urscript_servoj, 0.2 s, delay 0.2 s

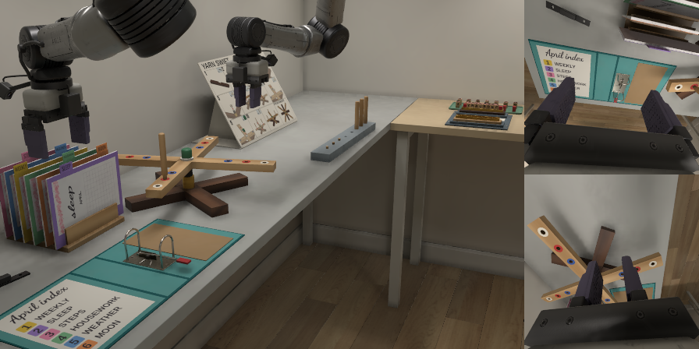R joints 15 33 -69 128 26 -101 167, 232 -102 218, 0 0 -100, -100 3 0, 30. L joints -12 61 -11 112 55 -81 25, 330 448 239, 0 0 -100, 0 -100 0, 94. Torso joints 752. Base. Camera -456 1215 518, 42 -85 -32, -90 -44 -2
servoj([0.2637, 0.5748, -1.1973, 2.2421, 0.4582, -1.7625, 2.9183]) # right
rq_move(173) # right
servoj([-0.2109, 1.0720, -0.1931, 1.9618, 0.9512, -1.4053, 0.4391]) # left
rq_move(0) # left
set_torso([0.752])
set_base([0.000, 0.000, 0.0000])

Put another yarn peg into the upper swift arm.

servoj([-0.0743, 0.7939, -0.8494, 2.3328, 0.4285, -1.6286, 2.8075]) # right
servoj([-0.2111, 1.0723, -0.1934, 1.9619, 0.9501, -1.4058, 0.4397]) # left
set_base([0.000, 0.000, -0.0002])
